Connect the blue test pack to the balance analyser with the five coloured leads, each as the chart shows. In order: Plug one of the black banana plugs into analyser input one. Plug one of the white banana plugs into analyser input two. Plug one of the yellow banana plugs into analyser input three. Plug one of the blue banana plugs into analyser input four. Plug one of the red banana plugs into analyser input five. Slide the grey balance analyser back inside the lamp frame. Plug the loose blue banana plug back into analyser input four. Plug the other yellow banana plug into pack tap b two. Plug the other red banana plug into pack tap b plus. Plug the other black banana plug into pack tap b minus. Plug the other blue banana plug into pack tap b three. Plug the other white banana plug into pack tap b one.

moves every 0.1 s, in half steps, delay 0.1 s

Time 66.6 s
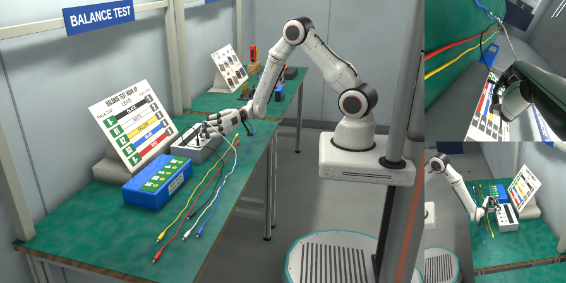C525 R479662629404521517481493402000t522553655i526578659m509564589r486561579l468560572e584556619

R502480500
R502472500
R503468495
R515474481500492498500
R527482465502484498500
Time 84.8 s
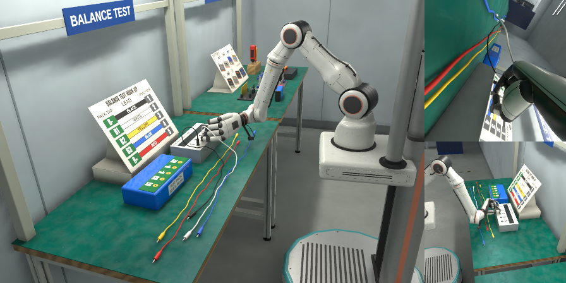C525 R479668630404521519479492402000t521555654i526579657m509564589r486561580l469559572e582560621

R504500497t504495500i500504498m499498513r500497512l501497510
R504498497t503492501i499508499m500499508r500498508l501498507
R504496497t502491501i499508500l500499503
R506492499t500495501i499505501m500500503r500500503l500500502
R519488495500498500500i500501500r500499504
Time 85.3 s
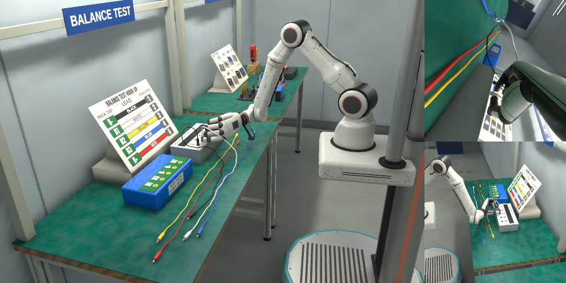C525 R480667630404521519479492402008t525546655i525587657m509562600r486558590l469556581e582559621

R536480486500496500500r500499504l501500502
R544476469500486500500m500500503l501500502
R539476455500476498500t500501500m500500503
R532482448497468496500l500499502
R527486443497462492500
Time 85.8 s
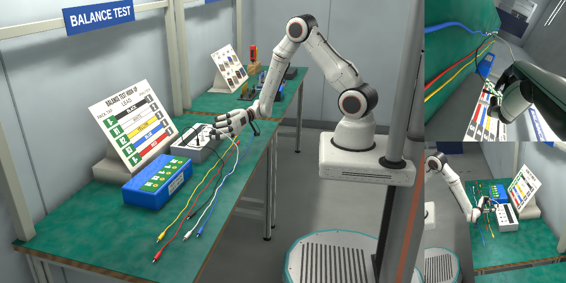C525 R490662620403523503495492400007t525546655i525587656m509561605r486557594l470556584e587553619

R523494444500458490500
R526500445502452488500
R531508452503450483500
R538514459506450477500
R546520472510450472500
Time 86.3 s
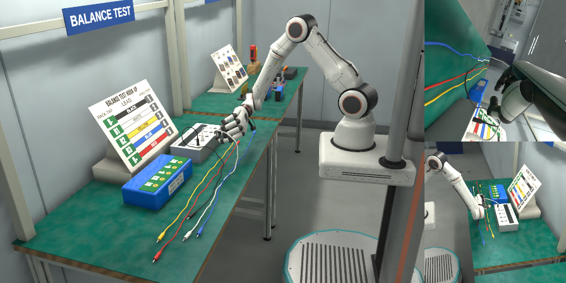C525 R498664604414537465534492406007t525547655i525587656m509561605r486557594l469555585e586554618

R551524488516452471500
R554526506519454469500
R555526517523456466500
R554524534527462465500
R550520549531466465500
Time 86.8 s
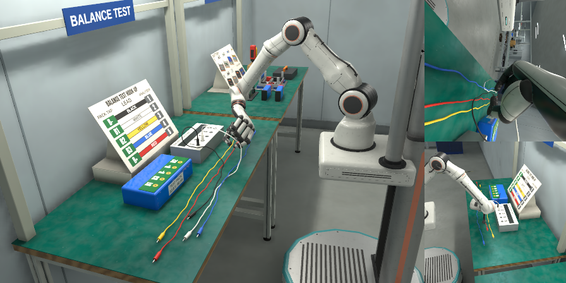C525 R515672606447566447566493425007t525547655i525587656m509561605r486557594l469555585e582556617

R546516561535468464500
R544512572537472464500
R538504583541476465500
R533498590545478466500
R526490595548482468500
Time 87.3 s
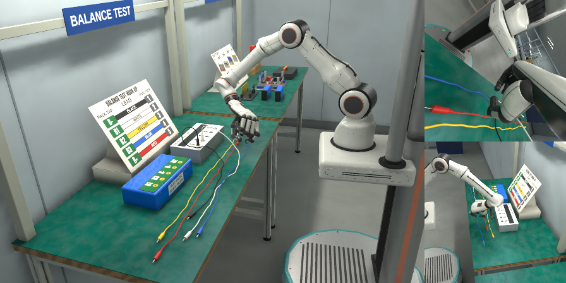C525 R528675627484593466580493441007t525547655i525587656m509561605r486557594l469555585e578559615

R516484597546486470500
R505482596545488475500
R495486594543490479500
R486492591542494483500
R477500585536496486500
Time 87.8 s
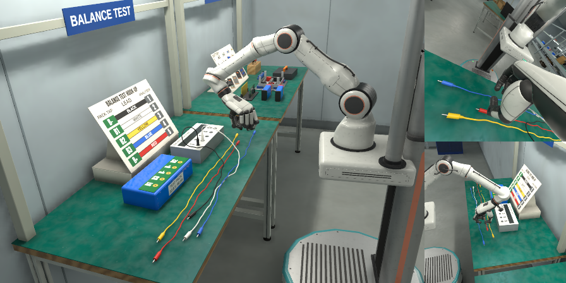C525 R530672655506600503584496446007t525547655i525587656m509561605r486557594l469555585e573564616

R469514574529496489500
R467528558521498493500
R472534539514498498500
R480532526
R490520512504498501500
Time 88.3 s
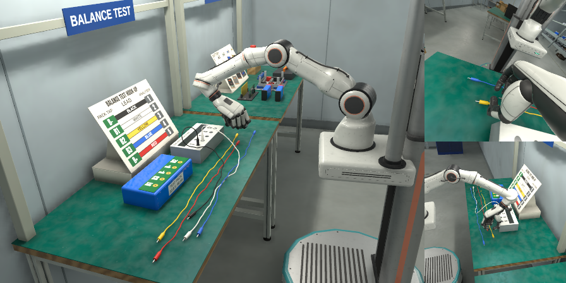C525 R523679670512598518585499447007t525547655i525587656m509561605r486557594l469555585e565579620

R496506503
R498498498
hold
hold
hold
R501518504500502500500
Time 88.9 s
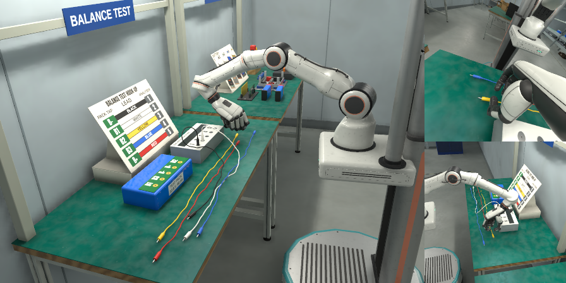C525 R522680670512597519585500448007t525547655i525587656m509561605r486557594l469555585e565580620

R499538508
R501548508
R501542504
R502532500500502502500
R500522500
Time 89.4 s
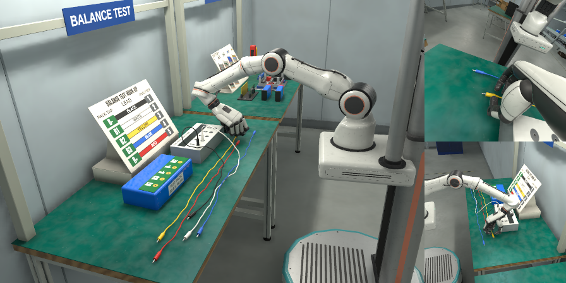C525 R522690672513597519584499446007t525547655i525587656m509561605r486557594l469555585e563588622

R502510500
hold
Rt499499501
hold
Rt499501501i500498501
R502502498t499503501i500496501
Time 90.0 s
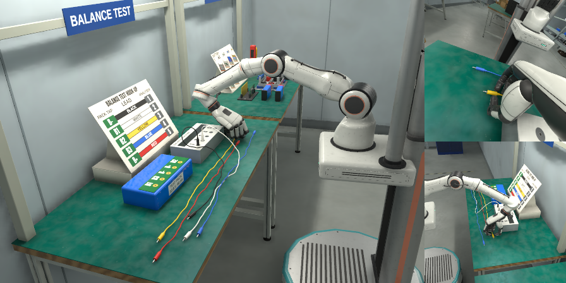C525 R522691672512597519584500446006t525547654i525587656m509561605r486557594l469555585e563588622

R502500498
Rt499503500i500495500
Rt500503500i501495500
Ri501495500
Rt500498500i500499500
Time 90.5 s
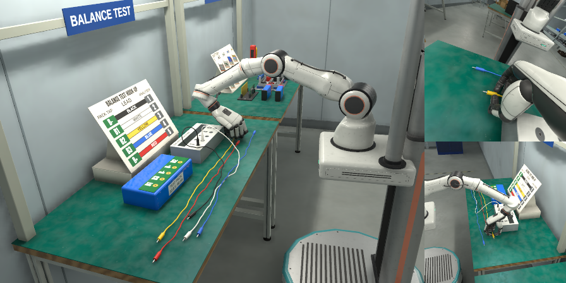C525 R522691672512597519584500446000t524551654i526580657m509561605r486557594l469555585e563588622

R502500500t500501499i500497498m500500499r500500499l501501499
R502498500t501506497i501494496m500500496r500500496l501501496
R502498500t501509496i501491495m500499495
Rm500500495r500500496l501501496
R502500498t501506498i501495498m500500495r500500496l501501496
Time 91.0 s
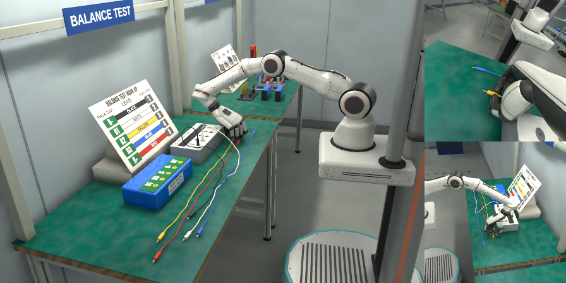C525 R522691672512597519584500446000t525552653i526578655m509561600r486557590l470556581e563588622

Rt500503499i500498500m500500495r500500496
R502500500m500500496r500501496l500501497
R502502500m500500496r500501496l500501497
Rt500504498i501496498m500500496r500501496l500501497
Rt500505498i501495497m500501496r499501496l500501497
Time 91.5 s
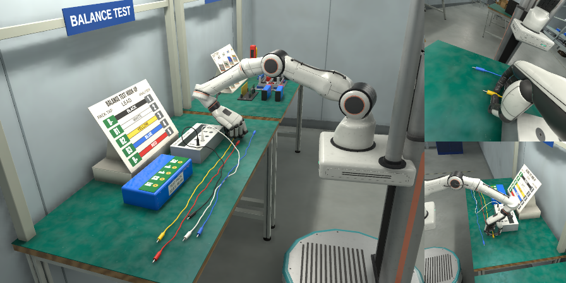C525 R522691672512597519584500446000t525552653i526579656m509561593r486558583l470558575e563588622

R502500500t500507498i501494497l500501497
Rt500508497i501493497m500502498r499502498
Rt501508497m500502498
Rt501509496i502492496r500502499
Ri502491496r500502499
hold
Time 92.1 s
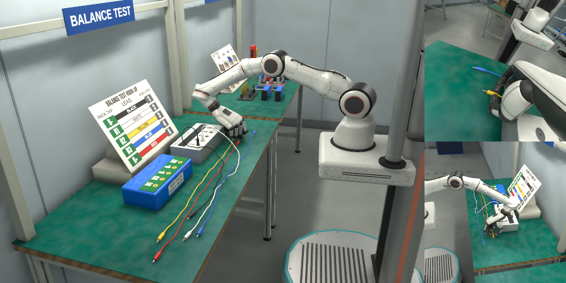C525 R522691672512597519584500446000t525553654i527578656m509564589r486561580l469559572e563588622

hold
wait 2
R502482502500498500500t501513494i501488494
R503460504500498498500i502488494
R501438504500498498500i502489494
R500424502498498498500t502514493i503488493
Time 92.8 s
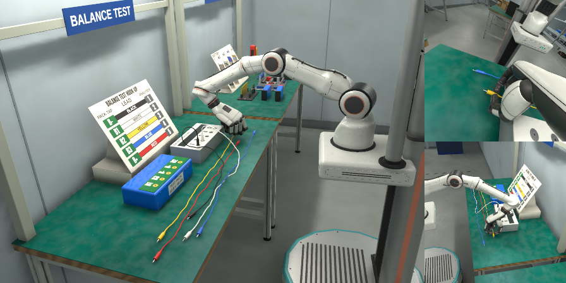C525 R522684673512597519585499447000t525553654i526578656m509564589r486561580l469559572e564584622

R501404496496498499500
R502394488492498501500
R501394469483500507500
R501404453473500510500
R499436441466500516500
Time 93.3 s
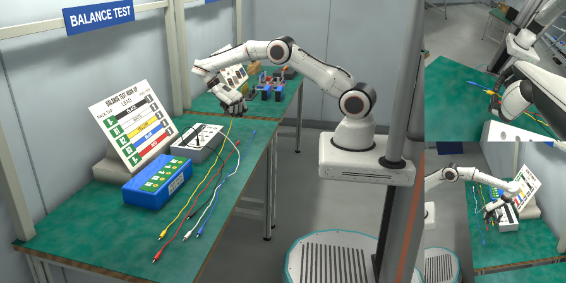C525 R521657666506600506586498449000t525553654i528578656m509564589r486561580l469559572e570571619

R497472432463500520500
R492498422457500523500
R487510417456502527500
R482516412455506534500
R475514411455510538500
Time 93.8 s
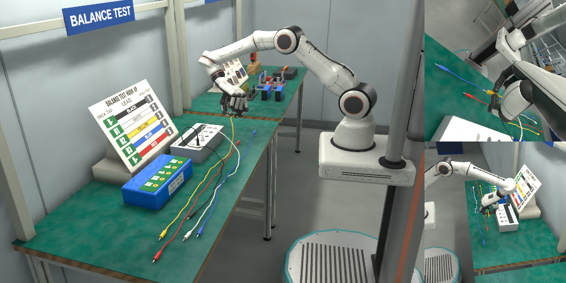C525 R516656644482594470586500449000t525553654i528578656m509564589r486561580l469559572e576562618

R468506414456514540500
R462498417458520541500
R456488428462526543500
R452480441466530542500
R450476455470534539500
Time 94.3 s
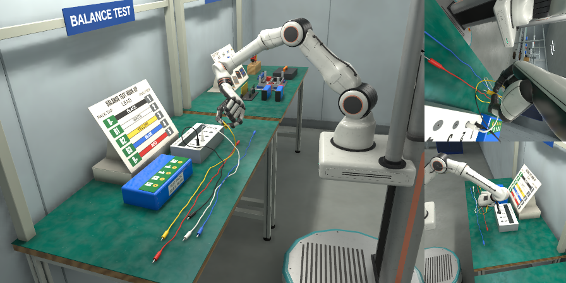C525 R503654622444566449573509432000t525553654i528578656m509564589r486561580l469559572e583556617

R450472468474540537500
R451470484477544534500
R453470497479548532500
R458474517482550529500
R464476530486552525500
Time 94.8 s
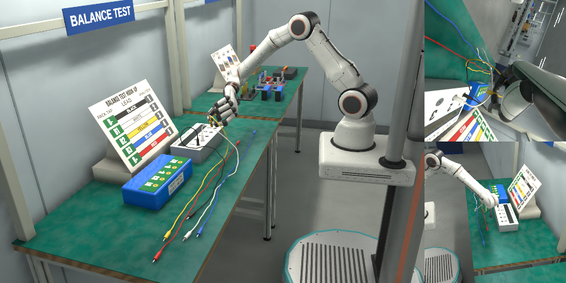C525 R487645620412535469537510408000t525553654i528578656m509564589r486561580l469559572e590550616

R476482540487552518500
R485488547490548514500
R496496549491546509500t501514494i501486493
R502500548493542507500
R507504545494538503500
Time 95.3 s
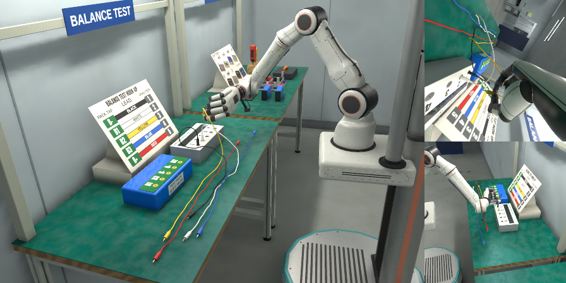C525 R482642634403523506495502400000t525553654i529578656m509564589r486561580l469559572e595546614

R508504539496532501500
R508502523498520500500
hold
hold
Rt500509496i499491496r500500499
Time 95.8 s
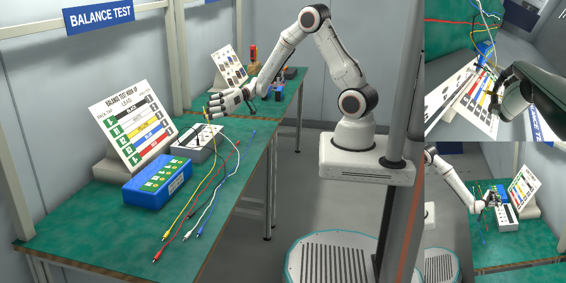C525 R483643641405523520480500402000t525553655i529578657m509564589r486561580l469559572e597544613

Rt500507497i499493497
hold
hold
hold
hold
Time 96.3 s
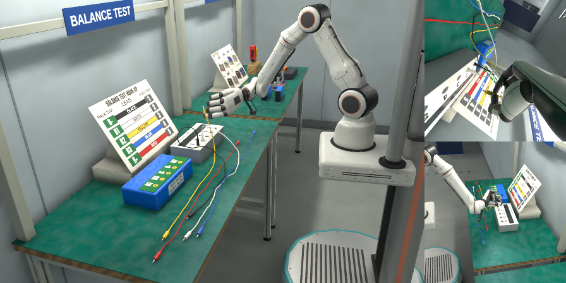C525 R483643641405523520479500402000t524553655i527578657m509564589r486561579l469559572e597544613

hold
R504518501496500503500
R506538501492500503500
R506552501490500504500t501508496i501492495
R504554501488500504500t501508497i501492496
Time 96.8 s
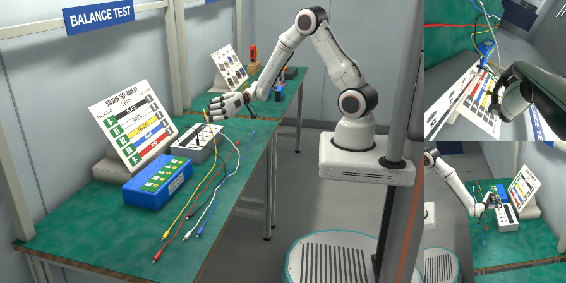C525 R484650641404522519480496402000t524553655i527578657m509564589r486561579l469559572e593549618

R504550501
R504542501
R504528499t501509496i501491495
R504522497t501508496i501492496
R502514498
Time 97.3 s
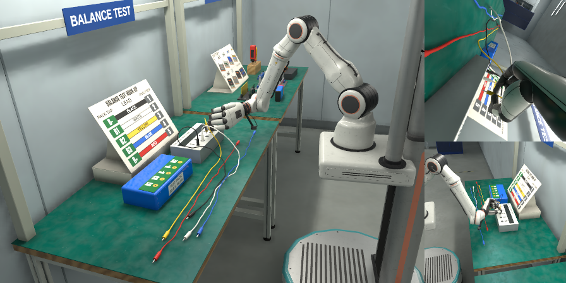C525 R484660641404522518480492402000t524553655i526578657m509564589r486561579l469559572e588556624

R502512498
R502510500
R502508500
R502506500
R504506499
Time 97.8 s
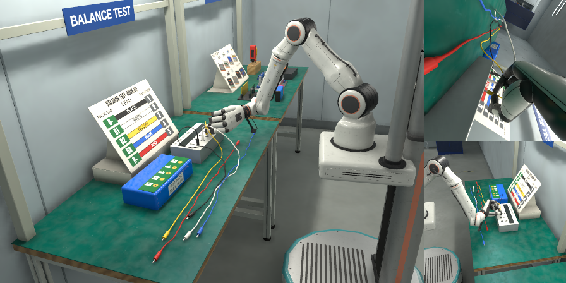C525 R484663641404522518480492402000t524553655i526578657m509564589r486561579l469559572e587558625

R504506499
Rt501510496i502490495
R502502498t501511495i502489494
Rt502512494i502487493
Rt503516492i503484491
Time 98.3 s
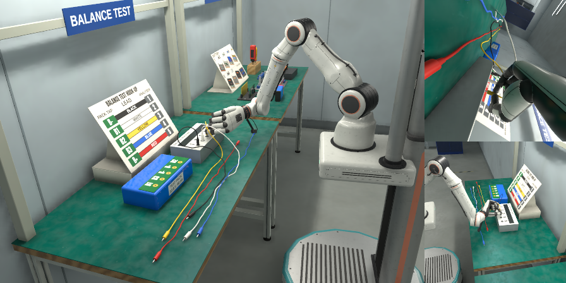C525 R484664641404522518480492402000t524553655i526578657m509564589r486561579l469559572e587558625

R502504500t503518491i504482489
R502508500
hold
R502504498
R502504498
